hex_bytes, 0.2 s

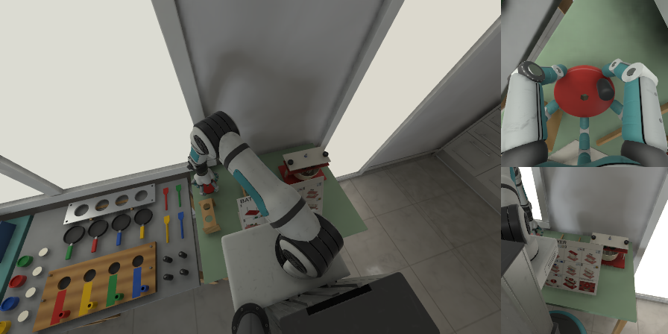R -244 938 502, 0 100 0, 100 0 9, 92, tips 0 -55 146, 53 -17 146, 32 44 146, -31 43 146, -51 -17 146. Base. Camera 1794, 0 83 56, 100 0 0

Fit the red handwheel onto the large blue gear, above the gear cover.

83597F65F80280579D81A800800800800800800800800800800800800800800800800800800
